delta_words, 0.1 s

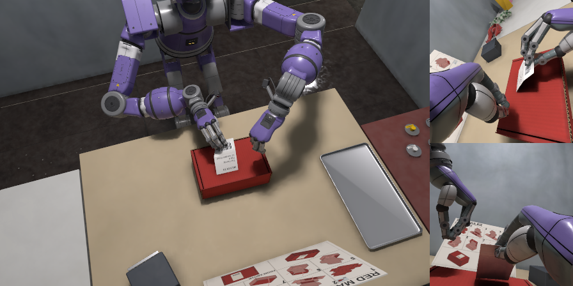R 11 935 564, 52 46 -72, -7 -82 -57, 0, tips 14 44 124, 21 53 125, 4 58 124, -13 51 121. L 124 923 548, 0 100 -7, 66 6 75, 0, tips 15 -41 124, 21 -51 126, 4 -49 125, -12 -51 122. Base. Camera 1889, -2 86 52, 100 2 0

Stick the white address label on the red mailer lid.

R down 9 tipaway 1 cw 1 tipright 2t503510497i499489495m500497498r500500500 L left 23 down 4 near 27 cw 4 tipright 3t500497499i500503499m500501500r500499500
